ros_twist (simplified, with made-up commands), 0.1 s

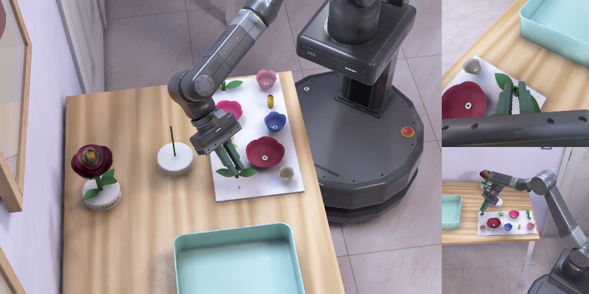R 741 27 84, 16 66 -73, 97 -24 0, 10. Camera 1585 596 1477, -50 -36 -79, -54 84 -4

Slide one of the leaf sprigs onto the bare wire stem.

twist: {linear: {x: -0.005, y: -0.065, z: 0.076}, angular: {x: 0.00, y: 0.00, z: -0.69}}
gripper: {position: 0.008}
